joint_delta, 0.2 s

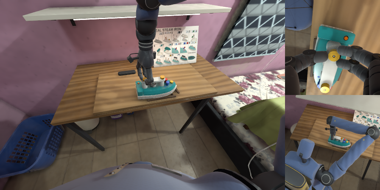R joints 126 23 -102 125 -73 28 170, 556 6 133, 1 0 -100, 92 38 0, 16, tips 0 -20 158, 15 19 161, -15 19 160. Torso joints 464. Base. Head 3 48. Camera 134 0 478, 67 3 -74, 5 -100 0

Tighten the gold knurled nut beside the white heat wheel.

R500501500501500500500508t500496500i500506499m500503500 B500500500 E500500
